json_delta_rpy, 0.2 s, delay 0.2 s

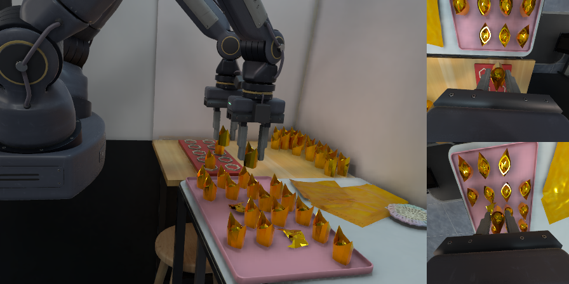R 482 -144 116, 0 0 -100, 100 -3 0, 31. L 474 36 116, 0 0 -100, -100 5 0, 32. Base. Camera 201 -862 322, 26 94 -24, 97 -25 8

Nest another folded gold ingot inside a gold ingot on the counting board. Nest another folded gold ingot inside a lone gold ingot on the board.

{"right": {"position": {"x": -4.8, "y": 47.6, "z": 0.4}, "rotation": {"roll": 0.3, "pitch": -0.1, "yaw": 0.3}}, "left": {"position": {"x": 10.1, "y": 41.1, "z": 0.0}, "rotation": {"roll": -0.3, "pitch": 0.1, "yaw": 0.7}}}
